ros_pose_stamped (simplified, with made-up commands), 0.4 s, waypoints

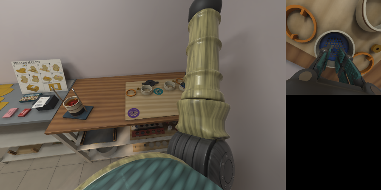R 394 -936 55, 1 0 -100, 94 -35 1, 23. Base. Head -44 43. Camera 110 -75 677, 53 -50 -69, -69 -72 -1
pose: {position: {x: 0.3939, y: -0.9360, z: 0.0555}, orientation: {x: 0.820, y: 0.572, z: 0.005, w: 0.001}}
gripper: {position: 0.0226}
base: {forward: 0.0000, left: 0.0000, turn_left: 0.000}
head: {pan: -0.767, tilt: 0.751}

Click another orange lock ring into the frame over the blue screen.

pose: {position: {x: 0.3665, y: -0.9119, z: 0.0845}, orientation: {x: 0.821, y: 0.571, z: 0.002, w: 0.001}}
gripper: {position: 0.0302}
base: {forward: -0.0001, left: 0.0001, turn_left: 0.000}
